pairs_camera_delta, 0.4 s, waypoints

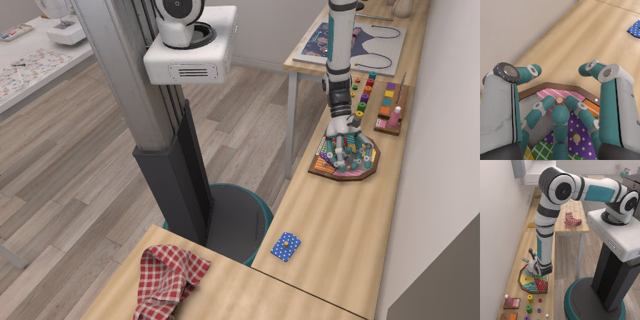R 326 17 883, 14 99 -2, -60 10 79, 49, tips 0 -59 146, 57 -18 147, 10 14 147, 13 -17 93, -17 -5 147. Base. Camera 714, -8 -68 -73

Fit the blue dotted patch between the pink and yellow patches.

position x=+0 y=-1 z=-1 grip=+2 thumb thumb_x=+0 thumb_y=+0 thumb_z=+0 index index_x=-1 index_y=+0 index_z=+0 middle middle_x=+2 middle_y=+2 middle_z=+0 ring ring_x=+0 ring_y=+0 ring_z=+0 little little_x=-3 little_y=-1 little_z=+0 | base forward=+0 left=+0 turn_left=+0.0
